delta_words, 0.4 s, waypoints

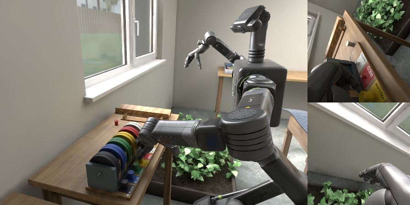R 279 229 1437, 0 100 0, -75 0 66, 96, tips 15 -12 123, 21 106 124, 4 106 125, -13 107 122, -28 104 102. L -45 484 725, -44 88 15, -29 2 -96, 9, tips 16 -29 124, 15 -62 126, 6 -45 63, -10 -43 56, -22 -42 50. Base. Camera 534, 0 33 94, 100 -1 0

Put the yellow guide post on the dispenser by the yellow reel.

R right 0 tipaway 0 L right 0 tipaway 0 open 4t500502500i500497500r501501501l501501501 B500500499
